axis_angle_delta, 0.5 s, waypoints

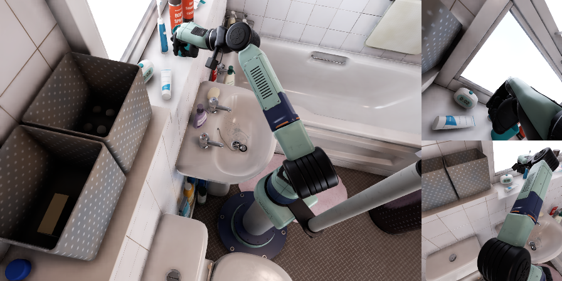R 498 232 1286, 43 26 -86, 74 45 50, 0, tips 21 44 80, 18 46 124, 6 43 74, -10 40 66, -22 39 60. Camera -80 515 1880, 38 -30 -88, -54 -84 5

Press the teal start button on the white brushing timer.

position: -1.4 -1.4 0.6; rotation: -0.04 1.00 -0.09 0.9; thumb: 0.1 0.1 0.0; index: 0.0 0.2 0.1; middle: 0.0 0.0 0.0; ring: 0.0 0.0 0.0; little: 0.0 0.0 0.0
